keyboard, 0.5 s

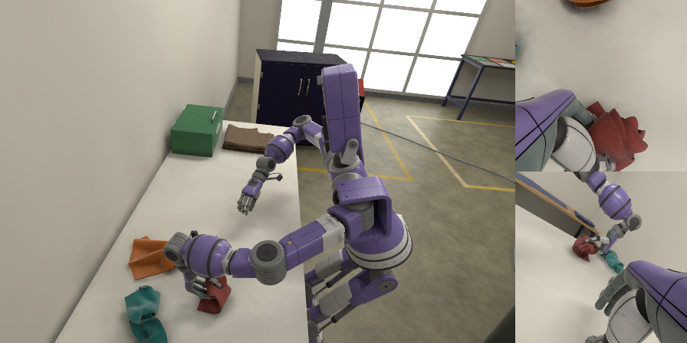R 40 909 1087, -16 94 -30, -44 -34 -83, 36, tips 15 21 124, 21 72 125, 4 72 125, -13 72 122. L -60 936 701, 86 50 -9, 50 -87 -5, 8, tips 15 -30 125, 22 -52 125, 5 -53 125, -13 -48 122. Base. Camera 991, 5 54 84, 100 -9 0

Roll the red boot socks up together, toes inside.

L> d6 f6 s2 k1 l13 x8
